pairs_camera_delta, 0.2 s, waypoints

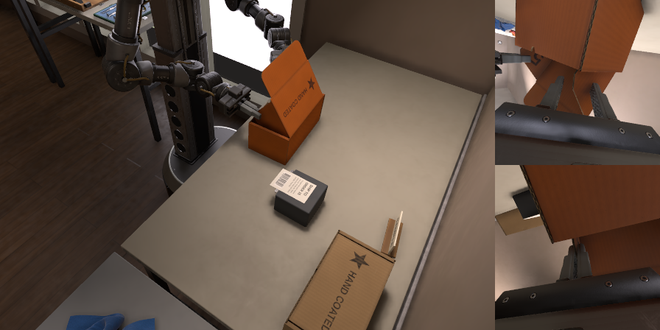R 35 -160 1099, 79 52 -33, 61 -62 48, 2. L 159 -306 1224, 19 85 -49, 98 -14 13, 46. Base. Camera 884, 1 -65 -76

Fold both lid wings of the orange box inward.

R: position x=+1 y=-1 z=+2 rotation rx=+0.0 ry=-1.2 rz=+0.2 grip=+2 | L: position x=+0 y=+0 z=-1 rotation rx=+0.0 ry=-0.5 rz=-0.5 grip=-1 | base forward=+0 left=+0 turn_left=+0.0
